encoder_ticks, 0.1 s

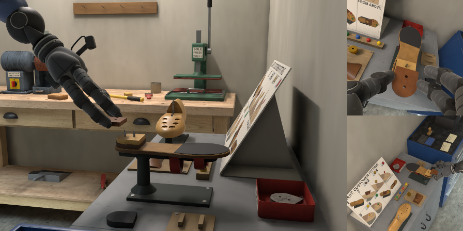R joints 146 19 -120 120 -73 -3 -86, 763 -83 171, 70 -20 -69, -8 -98 20, 47, tips 0 -31 177, 15 44 178, -15 32 179. Torso joints 443. Base. Camera 867 -844 316, 3 98 -19, 100 -3 1
3708,2260,679,3418,1216,2017,1070,47,0,-31,177,15,44,178,-15,32,179,443,0,0,2048

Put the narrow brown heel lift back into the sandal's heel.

3693,2266,669,3390,1225,2001,1032,32,0,-18,174,15,44,178,-15,14,174,443,0,0,2048
